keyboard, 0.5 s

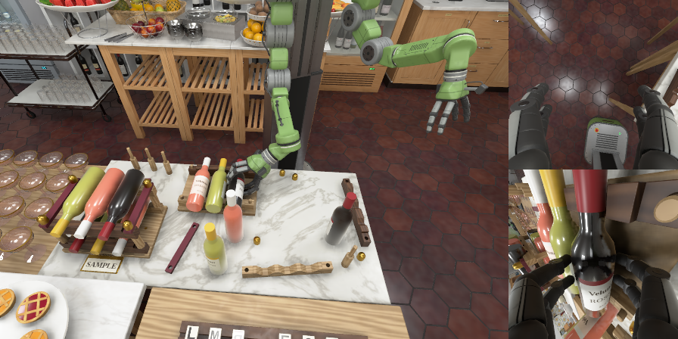R -63 741 624, -72 65 -23, 68 73 -5, 61, tips 18 -39 146, 18 39 146, -18 39 147, -18 -38 146. L 680 542 734, 19 92 -36, -87 -1 -49, 126, tips 18 74 147, 18 -74 147, -18 -74 147, -18 74 147. Base. Camera 809, 0 73 69, 100 0 0

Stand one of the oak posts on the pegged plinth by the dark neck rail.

R> d10 r9 w3 z2 middle 0 -1 0
